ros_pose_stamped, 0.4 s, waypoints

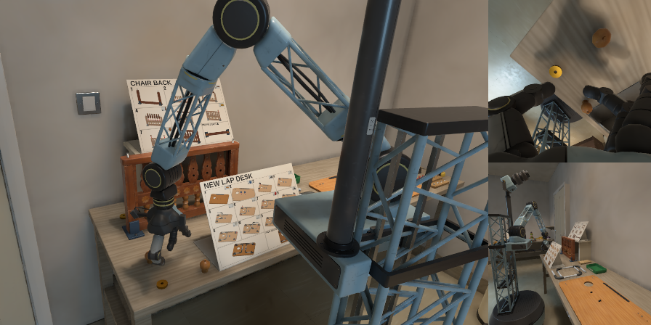R 341 499 825, 0 -1 -100, 84 -55 1, 48, tips 0 -37 161, 30 124 157, 0 33 160, -30 119 162. Base. Camera -519 640 1469, 85 -38 -35, -39 -92 6
pose: {position: {x: 0.3414, y: 0.4995, z: 0.8254}, orientation: {x: 0.879, y: 0.477, z: -0.002, w: 0.004}}
gripper: {position: 0.0475}
thumb: {thumb_x: 0.0000, thumb_y: -0.0374, thumb_z: 0.1612}
index: {index_x: 0.0303, index_y: 0.1244, index_z: 0.1568}
middle: {middle_x: 0.0000, middle_y: 0.0334, middle_z: 0.1601}
ring: {ring_x: -0.0303, ring_y: 0.1192, ring_z: 0.1618}
base: {forward: 0.0000, left: 0.0000, turn_left: 0.000}

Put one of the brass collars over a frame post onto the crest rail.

pose: {position: {x: 0.3124, y: 0.5165, z: 0.7737}, orientation: {x: 0.903, y: 0.431, z: -0.004, w: -0.002}}
gripper: {position: 0.0456}
thumb: {thumb_x: 0.0000, thumb_y: -0.0349, thumb_z: 0.1580}
index: {index_x: 0.0303, index_y: 0.1250, index_z: 0.1567}
middle: {middle_x: 0.0000, middle_y: 0.0328, middle_z: 0.1605}
ring: {ring_x: -0.0303, ring_y: 0.1221, ring_z: 0.1589}
base: {forward: -0.0001, left: 0.0000, turn_left: 0.000}
